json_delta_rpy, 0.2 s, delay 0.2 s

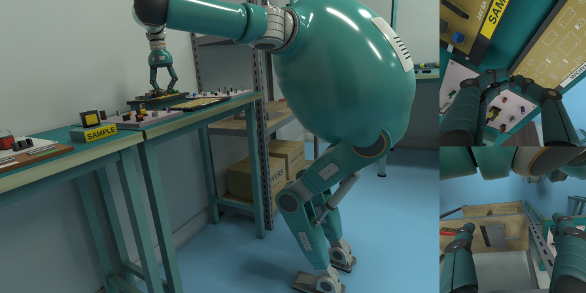R 220 -283 1036, 1 -1 -100, 0 100 -1, 126, tips 0 -75 146, 12 74 147, -12 74 147. L 493 317 875, 0 1 -100, -83 -55 0, 7, tips 0 11 145, 12 -16 147, -12 -10 147. Base. Camera -321 1001 949, 62 -73 -29, -78 -61 -12

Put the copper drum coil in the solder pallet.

{"left": {"position": {"x": -7.0, "y": -57.1, "z": -0.4}, "rotation": {"roll": -0.1, "pitch": 0.1, "yaw": -1.0}, "grip": 0.00}}
